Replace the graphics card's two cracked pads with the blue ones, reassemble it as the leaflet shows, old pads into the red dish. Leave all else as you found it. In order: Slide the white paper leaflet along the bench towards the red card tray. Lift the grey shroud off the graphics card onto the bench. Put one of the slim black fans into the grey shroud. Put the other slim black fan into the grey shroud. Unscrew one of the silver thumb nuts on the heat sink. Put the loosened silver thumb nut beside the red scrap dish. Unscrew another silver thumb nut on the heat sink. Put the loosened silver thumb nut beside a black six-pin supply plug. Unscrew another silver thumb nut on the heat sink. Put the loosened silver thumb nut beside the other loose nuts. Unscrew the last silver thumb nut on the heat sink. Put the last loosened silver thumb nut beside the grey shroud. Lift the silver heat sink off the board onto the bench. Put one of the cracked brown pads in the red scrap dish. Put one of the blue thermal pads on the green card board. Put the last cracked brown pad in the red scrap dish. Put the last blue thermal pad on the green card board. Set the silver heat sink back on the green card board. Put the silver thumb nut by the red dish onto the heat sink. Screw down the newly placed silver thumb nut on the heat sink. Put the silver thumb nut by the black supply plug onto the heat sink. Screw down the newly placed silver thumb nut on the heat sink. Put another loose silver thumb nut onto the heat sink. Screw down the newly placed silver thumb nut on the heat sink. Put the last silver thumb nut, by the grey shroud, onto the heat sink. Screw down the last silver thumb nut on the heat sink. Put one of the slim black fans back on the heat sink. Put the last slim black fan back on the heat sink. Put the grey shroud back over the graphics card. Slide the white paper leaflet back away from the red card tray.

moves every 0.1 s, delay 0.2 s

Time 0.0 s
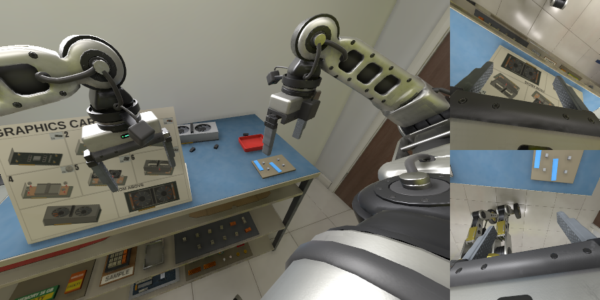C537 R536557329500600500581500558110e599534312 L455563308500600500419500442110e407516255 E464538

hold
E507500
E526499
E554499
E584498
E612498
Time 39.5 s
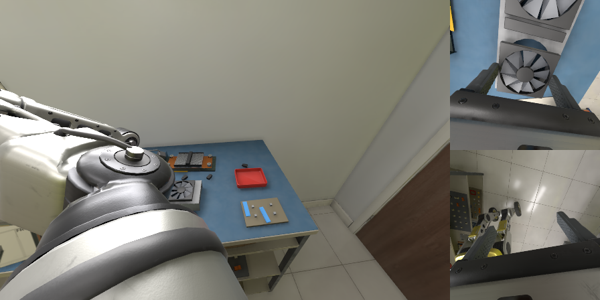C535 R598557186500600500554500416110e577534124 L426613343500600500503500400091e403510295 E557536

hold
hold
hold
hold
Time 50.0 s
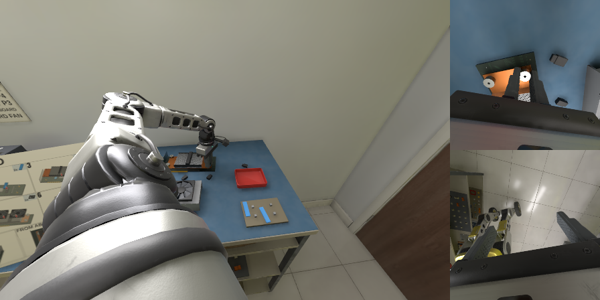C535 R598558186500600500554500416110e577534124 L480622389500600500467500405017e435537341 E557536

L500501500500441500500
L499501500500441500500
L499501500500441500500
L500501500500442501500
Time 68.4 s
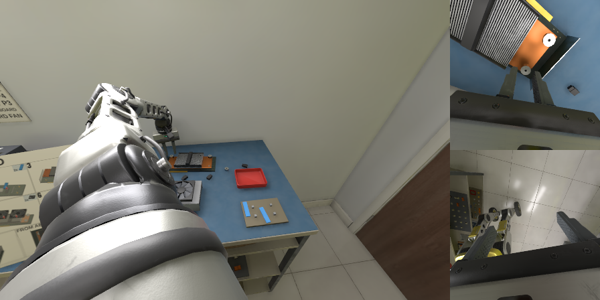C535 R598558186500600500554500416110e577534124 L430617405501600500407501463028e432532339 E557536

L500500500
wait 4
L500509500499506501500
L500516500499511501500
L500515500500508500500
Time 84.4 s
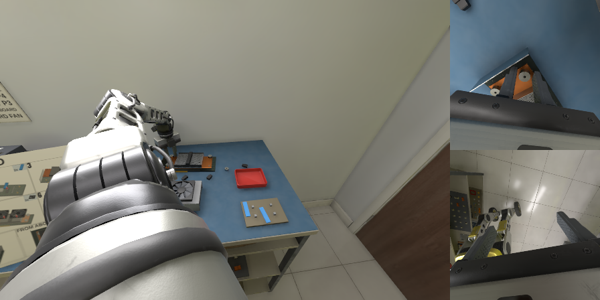C535 R598558186500600500554500416110e577534124 L430623405500600500586500551028e434536341 E557536

L499500500500558500500
L500500500500559500500
L501500500499559500500
L500500500499558500500
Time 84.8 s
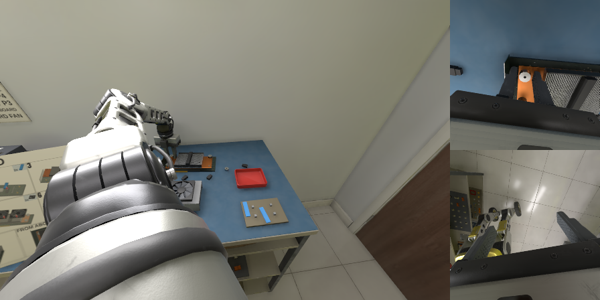C535 R598558186500600500554500416110e577534124 L430623405499600500597501476028e434535341 E557536

L500500500500558499500
L500500500500559499500
L500500500500559500500
L500500500499558500500
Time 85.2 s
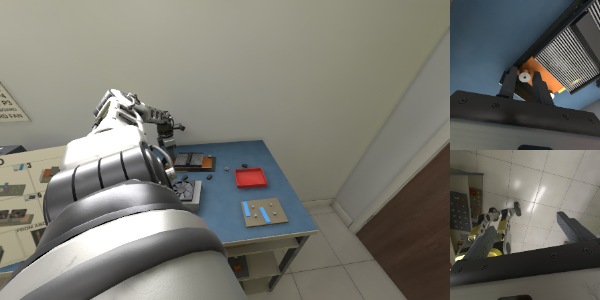C535 R598558186500600500554500416110e577534124 L430623405500600500531500405028e434535341 E557536

L500500500499554500471
L500500500500534500500
L500500500
hold
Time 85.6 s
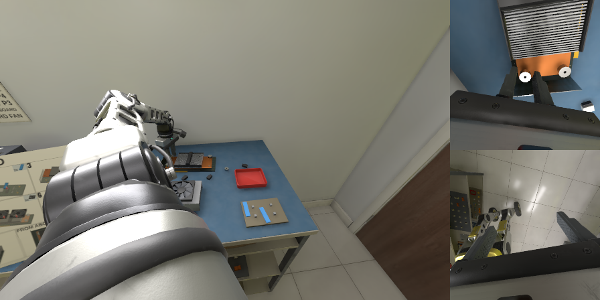C535 R598558186500600500554500416110e577534124 L430623405499600499451499413028e434536341 E557536

hold
hold
hold
hold
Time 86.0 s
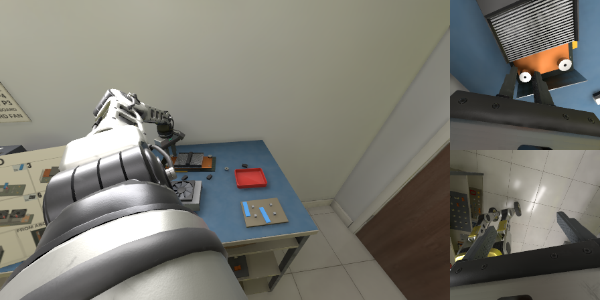C535 R598558186500600500554500416110e577534124 L430623405499600500448499415019e434536341 E557536

L500500500500496499500
L500500500500475500500
L500500500500453500500
L500500500500444500500
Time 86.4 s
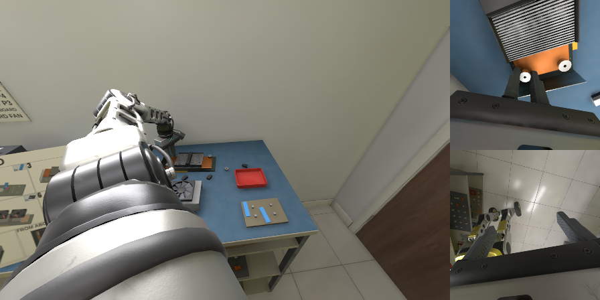C535 R598558186500600500554500416110e577534124 L430623405500600499455499411018e434536341 E557536

L500500500500442500500
L500500500501442501500
L500500500500442501500
L500500500500441500500
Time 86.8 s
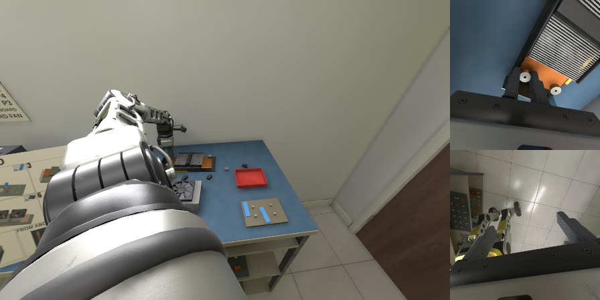C535 R598558186500600500554500416110e577534124 L430623405500600500547500412018e434536341 E557536

L500500500501441500500
L500500500500441500500
L500500500500442501500
L500500500500442501500
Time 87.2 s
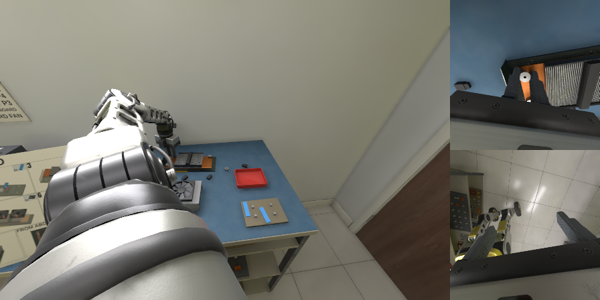C535 R598558186500600500554500416110e577534124 L430623405500600500596500471018e434536341 E557536

L500500500500441501500
L500500500500441501500
L500500500500442501500
L500500500501442501500
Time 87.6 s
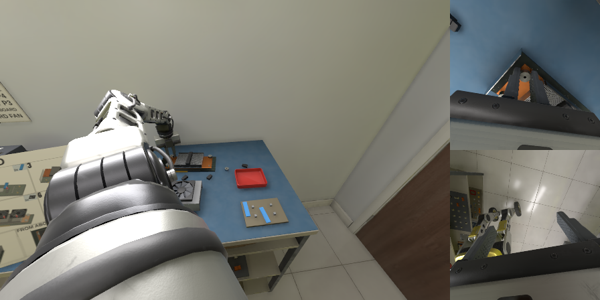C535 R598558186500600500554500416110e577534124 L430623405500600499575501566018e434536341 E557536

L501500500500441501500
L501500500500441500500
L501500500500441500500
L501500500500442500500
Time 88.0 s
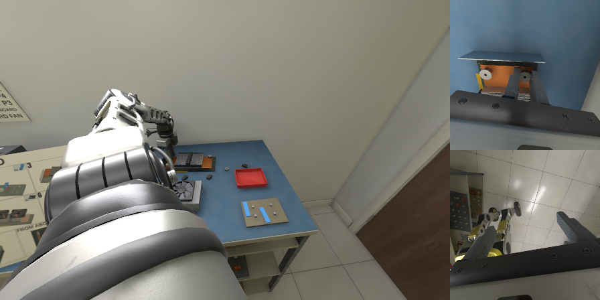C535 R598558186500600500554500416110e577534124 L430623405499600500506500600018e434536341 E557536

L500501500500442500500
L500501500500441500500
L500500500500445500500
L500498500500466500500
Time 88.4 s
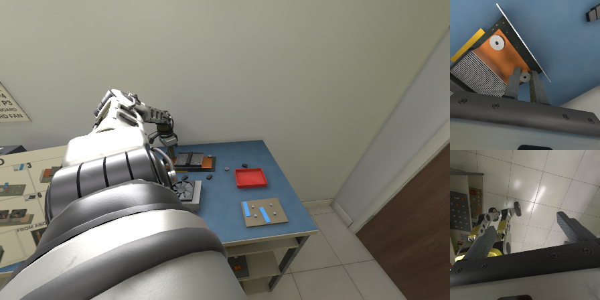C535 R598558186500600500554500416110e577534124 L430623405500600499419500558018e434536341 E557536

L500496500
hold
hold
hold
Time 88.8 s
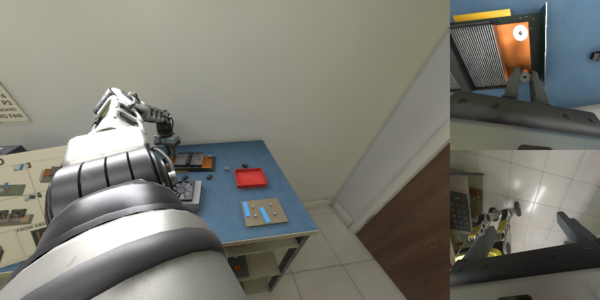C535 R598558186500600500554500416110e577534124 L430622405500600499405500532018e434535341 E557536

L500494500
L500489500
L500488500
L501489499500502500500
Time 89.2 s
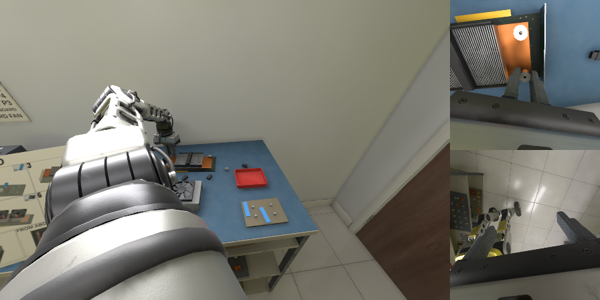C535 R598558186500600500554500416110e577534124 L430620405500600499405500532018e434534341 E557536

L506487499500514500500
L512485499500529500500
L523487497500541500500
L533491496500548500500
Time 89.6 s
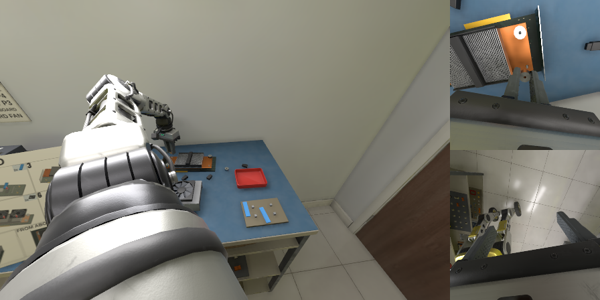C535 R598558186500600500554500416110e577534124 L433614405500600500415500552018e434526340 E557536

L539495496500551500500
L542498495500552499500
L544500494500552499500
L545502494500552500500
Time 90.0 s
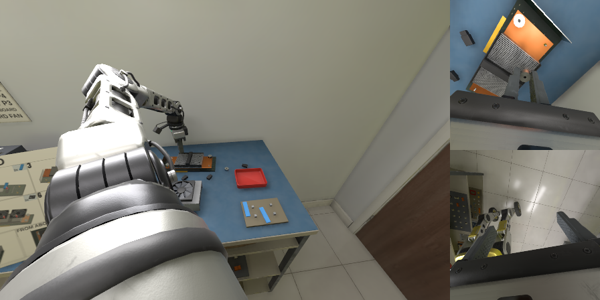C535 R598558186500600500554500416110e577534124 L449611403500600500476500597018e435523340 E557536

L545504494500552500500
L546504494500552500500
L547504494500552499500
L546504495500552499500e511552503
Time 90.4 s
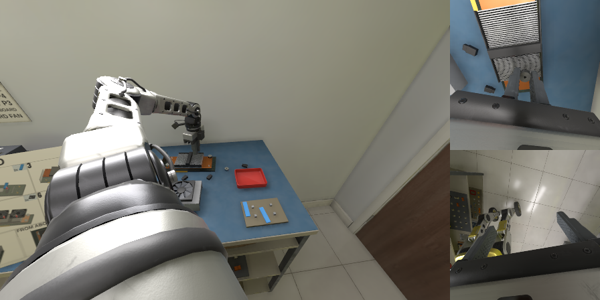C535 R598558186500600500554500416110e577534124 L470612400500600500554500584018e435533341 E557536

L546504495500552500500
L547504495501553500500
L546506495501553500500
L544507495500552500500
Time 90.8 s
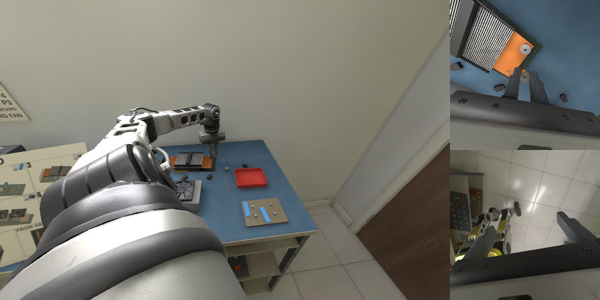C535 R598557186500600500554500416110e577534124 L490614397500600500598500520018e443552343 E557536

L542508495500552500500
L537510496501550500500
L523515497501539500500
L508517499500526500500
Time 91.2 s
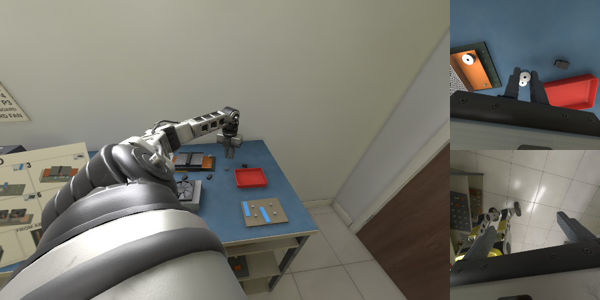C535 R598557186500600500554500416110e577534124 L509617395500600500583500444018e457560345 E557536

L501512500500514500500
L500504500
hold
hold
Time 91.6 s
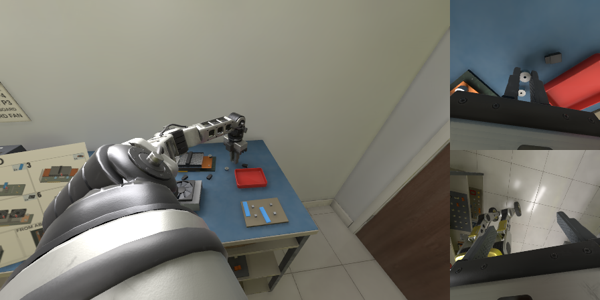C535 R598557186500600500554500416110e577534124 L511622395500600501566501425018e459562345 E557536

L500506500
L501512500499500499500
L501512500
L500507500
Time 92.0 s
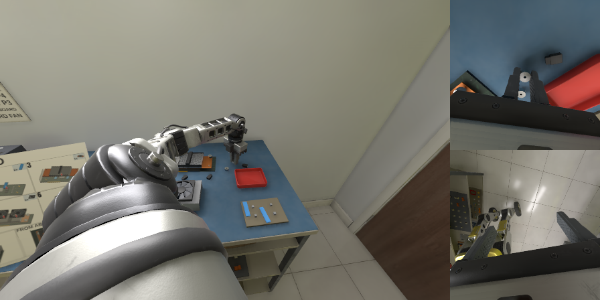C535 R598557186500600500554500416110e577534124 L511624395500600500566500425018e460562345 E557536

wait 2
L500500500
hold
L500500500500500500514
L500500500500500500510
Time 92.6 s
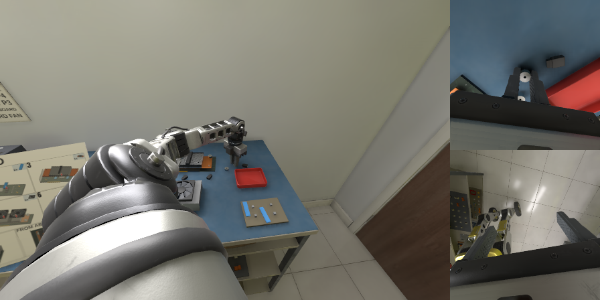C535 R598557186500600500554500416110e577534124 L511627395500600500566500425018e460564344 E557536

hold
hold
L500499500
L500493500
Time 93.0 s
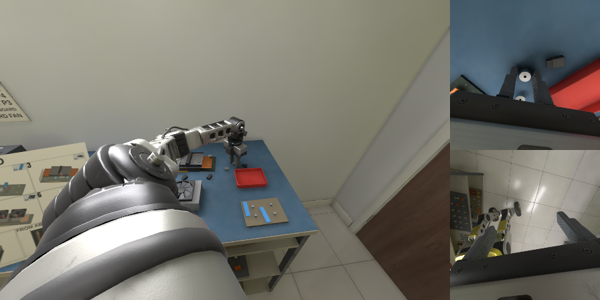C535 R598557186500600500554500416110e577534124 L511627395500600500566500425028e460564344 E557536

L499487501500503500500
L496486502500517500500
L492488502500532500500
L487491504500543500500
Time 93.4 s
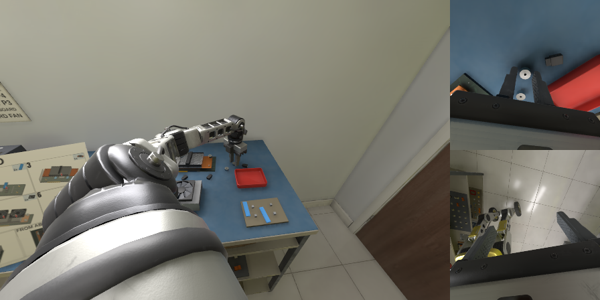C535 R598557186500600500554500416110e577534124 L511624395500600500565500424028e460562344 E557536

L482493506500548500500
L479494507500550500500
L478496507500551500500
L477497507500551500500
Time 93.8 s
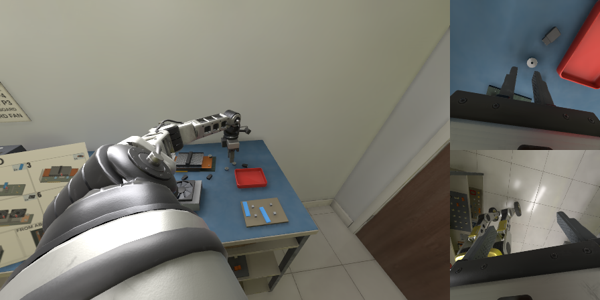C535 R598557186500600500554500416110e577534124 L504619397500600500500500400028e454557345 E557536

L476497508500551500500
L475497508500551500500
L475498508500550500500
L475498508500550500500
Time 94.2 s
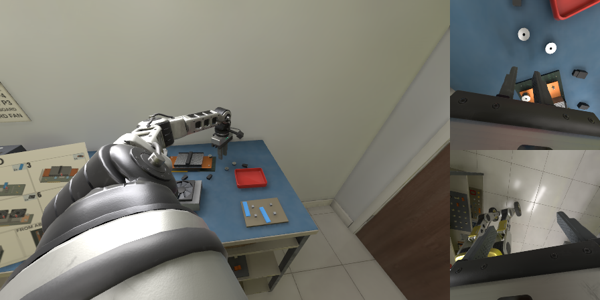C535 R598557186500600500554500416110e577534124 L495618400500600500437500423028e449554345 E557536

L476499508500549500500
L479499507500543501500
L484499505500534501500
L491499503500519500500
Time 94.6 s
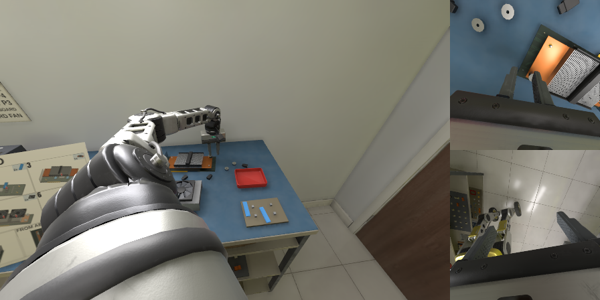C535 R598557186500600500554500416110e577534124 L484617404500600500401500488028e445550344 E557536

hold
hold
hold
L501509500500506500500
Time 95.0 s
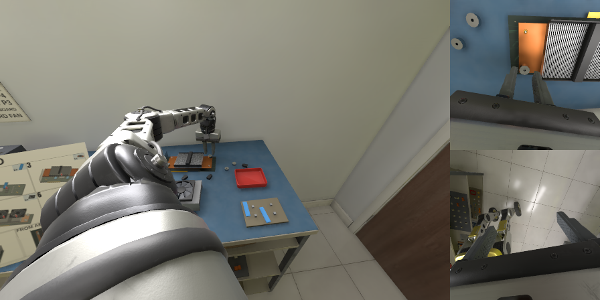C535 R598557186500600500554500416110e577534124 L480617405500600500402500520028e444548344 E557536

L501517500500511500500
L500515500500508500500
L500508500500503500472
L500504500
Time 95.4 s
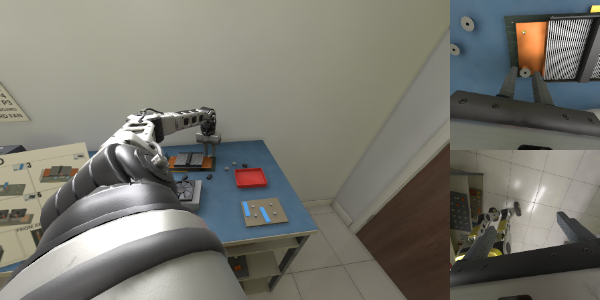C535 R598557186500600500554500416110e577534124 L480620405500600500404500528028e445550344 E557536

L500501500
hold
L500501500500496500500
L500501500500475500500
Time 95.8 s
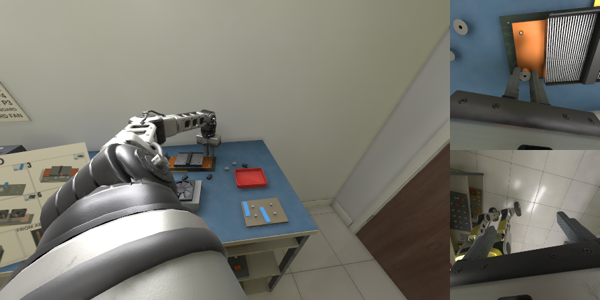C535 R598558186500600500554500416110e577534124 L480622405500600500405500531018e445551344 E557536

L500501500500454500500
L500501500500445500500
L500501500500443500500
L500501500500443500500
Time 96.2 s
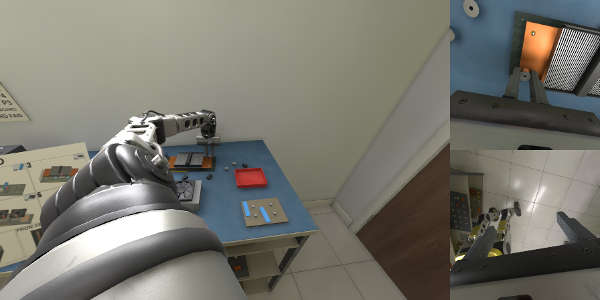C535 R598558186500600500554500416110e577534124 L480622405500600500401500484018e445551344 E557536

L500501500500443500500
L500501500500443500500
L500501500500443500500
L500501500500443500500
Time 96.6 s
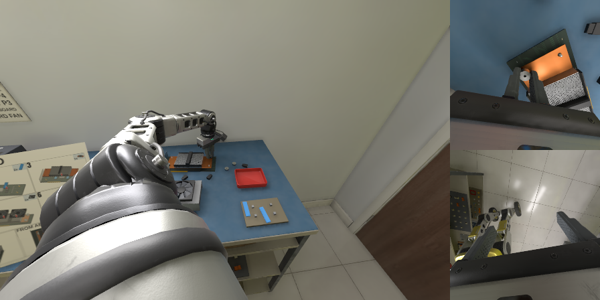C535 R598558186500600500554500416110e577534124 L480622405500600500440500420018e445551344 E557536

L500501500500443500500
L500501500500443500500e501504500
L500501500500443500500
L500501500500443500500
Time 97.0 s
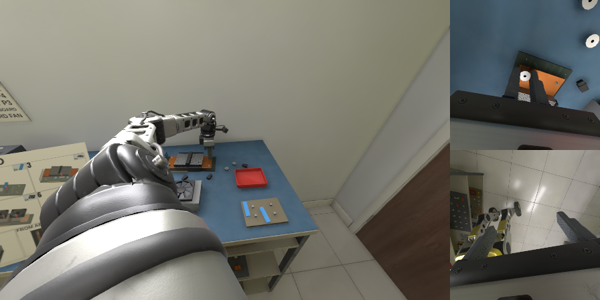C535 R598558186500600500554500416110e577534124 L480622405500600500523500403018e445551344 E557536

L500501500500443500500
L500501500500443500500
L500501500500443500500
L500501500500443500500
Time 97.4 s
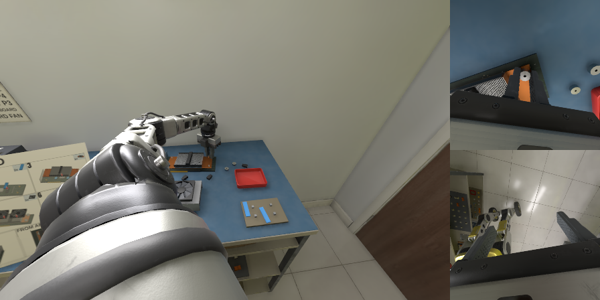C535 R598558186500600500554500416110e577534124 L480622405500600500594500465018e445553344 E557536

L500501500500443500500
L500501500500443500500
L500501500500443500500
L500501500500443500500
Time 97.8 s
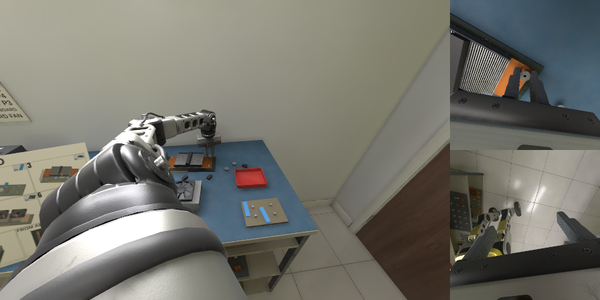C535 R598558186500600500554500416110e577534124 L480622405500600500587500550018e445553344 E557536

L500501500500443500500
L500501500500443500500
L500501500500443500500
L500501500500442500500e501505499
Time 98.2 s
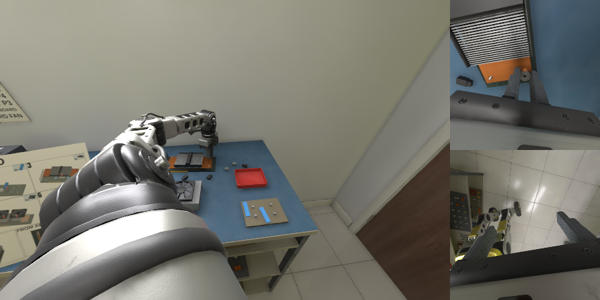C535 R598558186500600500554500416110e577534124 L480622405500600500528500596018e445553344 E557536

L500501500500446500500
L500502500500467500500
hold
hold
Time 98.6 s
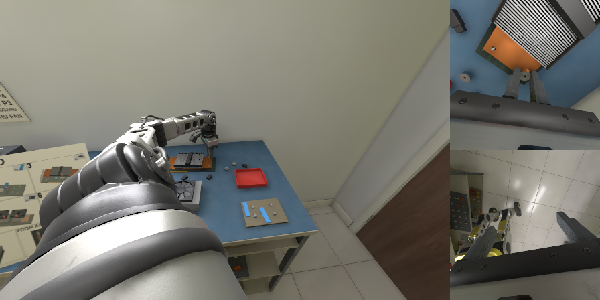C535 R598558186500600500554500416110e577534124 L480623405500600500441500581018e445555343 E557536

L500502500500500500500
hold
L500500500
hold
hold
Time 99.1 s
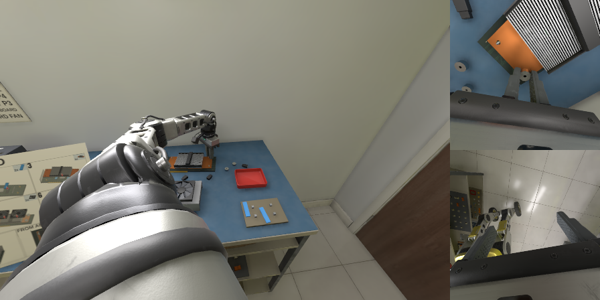C535 R598558186500600500554500416110e577534124 L480622405500600500437500578018e445555343 E557536

hold
L500501500500525500515
L500501500500550500510
L500501501500558500500
L500500501500558500500
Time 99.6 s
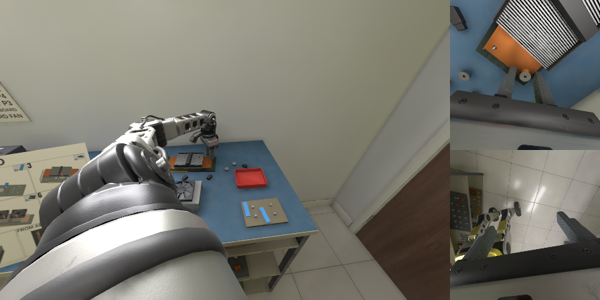C535 R598558186500600500554500416110e577534124 L480623405500600500471500596028e445554343 E557536

L500500500500559500500
L500499500500559500500
L500500500500558500500
L500500500500558500500
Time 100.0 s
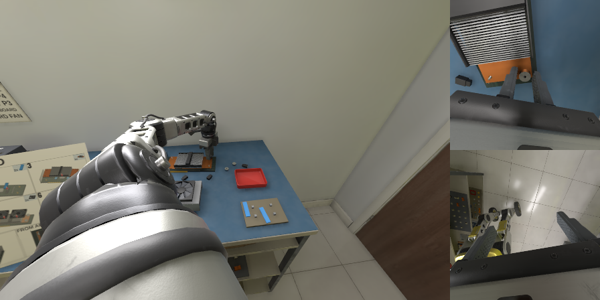C535 R598558186500600500554500416110e577534124 L480623405500600500557500582028e445554344 E557536

L500500500500559500500
L500500500500559500500
L500500500500558500500
L500500500500558500500
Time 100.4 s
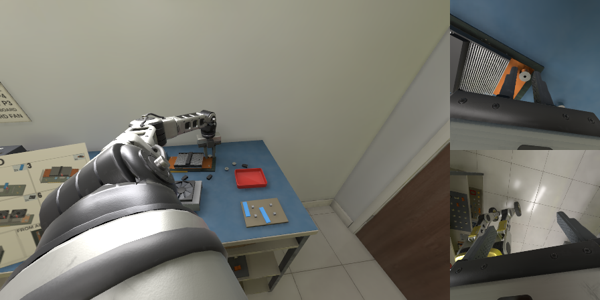C535 R598558186500600500554500416110e577534124 L480623405500600500598500518028e445553344 E557536

L500500500500559500500
L500500500500559500500
L500500500500558500500
L500500500500558500500
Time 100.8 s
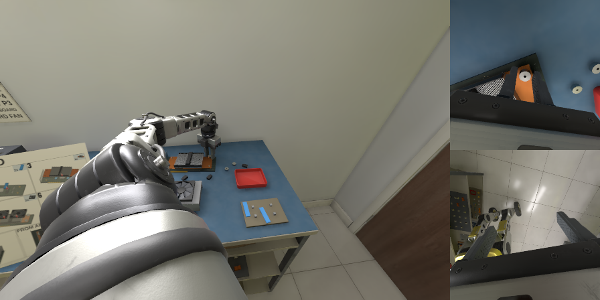C535 R598558186500600500554500416110e577534124 L480623405500600500576500434028e445553344 E557536

L500500500500559500500
L500500500499559500500
L500500500499558500500
L500500500500558500500
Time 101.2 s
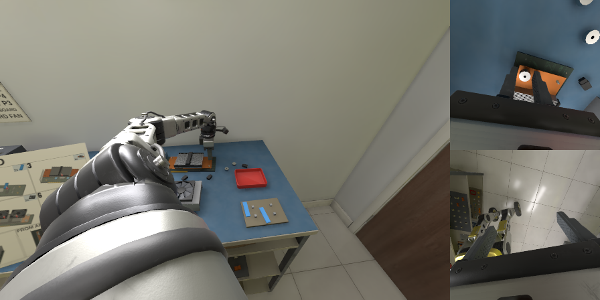C535 R598558186500600500554500416110e577534124 L480623405500600500485500401028e445552344 E557536

L500500500500559500500
L500500500500555500472
L500500500500533500500
L500500500500511500500
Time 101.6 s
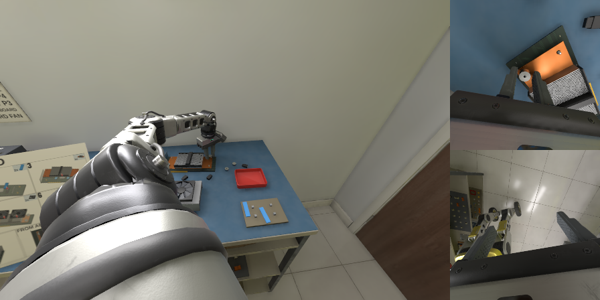C535 R598558186500600500554500416110e577534124 L480623405500600500414500448018e445552344 E557536

hold
L500500500500496500500
L500500500500475500500
L500500500500453500500
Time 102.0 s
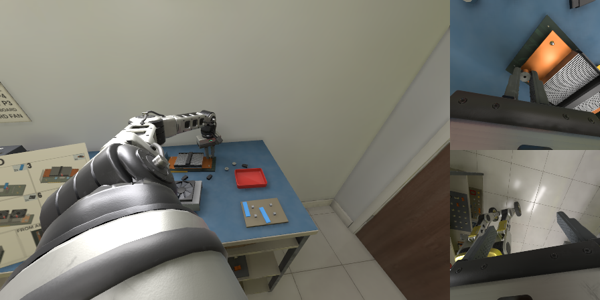C535 R598558186500600500554500416110e577534124 L480623405500600500410500456017e445552344 E557536

L500500500500443500500
L500500500500442500500
L500500500500442500500
L500500500500441500500
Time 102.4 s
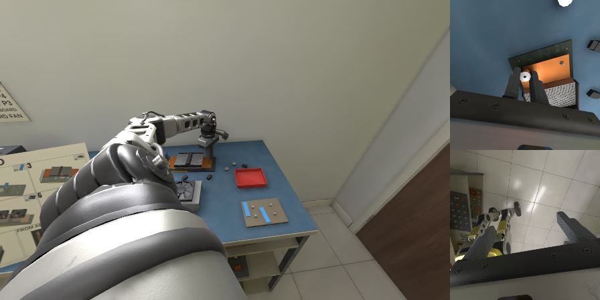C535 R598558186500600500554500416110e577534124 L480623405500600500470500405017e445552344 E557536

L500500500500441500500
L500500500500441500500
L500500500500442500500
L500500500500442500500e500504499
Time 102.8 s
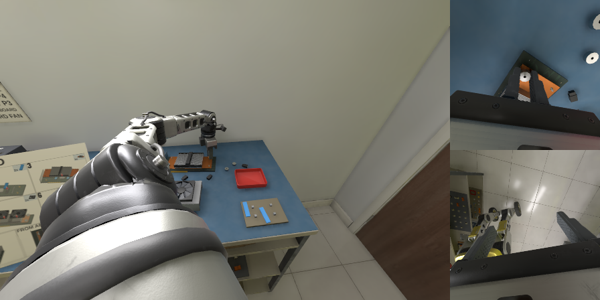C535 R598558186500600500554500416110e577534124 L480623405500600500556500417017e445552344 E557536

L500500500500441500500
L500500500500441500500
L500500500500442500500
L500500499500442500500
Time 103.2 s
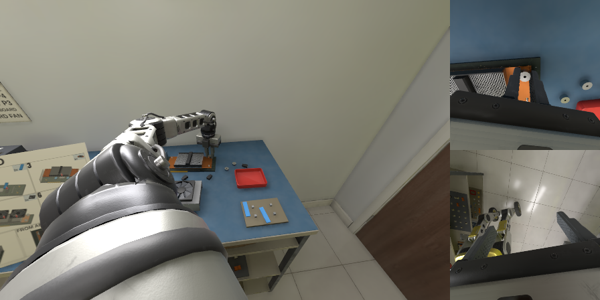C535 R598558186500600500554500416110e577534124 L480623405500600500600500492017e445553344 E557536

L500500499500441501500
L500500500500441500500
L500500500500442500500
L500500500500442500500
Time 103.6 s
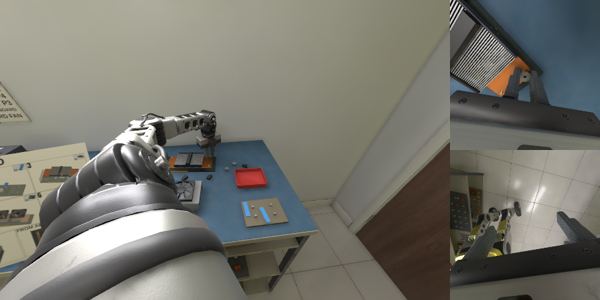C535 R598558186500600500554500416110e577534124 L480623405500600500576500565017e445553344 E557536

L501500500500441500500
L501500500500441500500
L501500500500441500500
L500500500500446500500
